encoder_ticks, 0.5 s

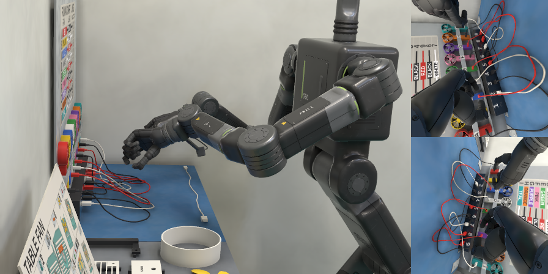R joints 3 22 0 125 16 -65 -53, 473 -296 130, 58 -49 -64, 65 76 0, 12, tips 17 28 107, 17 66 108, 7 43 74, -9 40 66, -22 39 60. L joints 61 8 -80 86 9 -61 2, 562 -86 129, 71 29 -64, -37 93 0, 14, tips 17 -27 107, 17 -68 108, 7 -44 75, -10 -41 66, -21 -39 60. Torso joints 339. Base. Camera 780 1498 601, -26 -94 -23, -97 25 6
2077,2295,2044,3468,2233,1305,1440,12,17,28,107,17,66,108,7,43,74,-9,40,66,-22,39,60,2743,2136,1136,3031,2148,1359,2076,14,17,-27,107,17,-68,108,7,-44,75,-10,-41,66,-21,-39,60,339,0,0,2048

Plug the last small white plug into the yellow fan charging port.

2077,2295,2045,3468,2234,1306,1439,12,17,28,107,17,66,108,6,44,74,-9,40,66,-22,39,60,2744,2135,1136,3030,2148,1360,2076,14,17,-26,107,17,-68,108,7,-44,75,-10,-41,65,-21,-39,59,339,-34,-15,2182
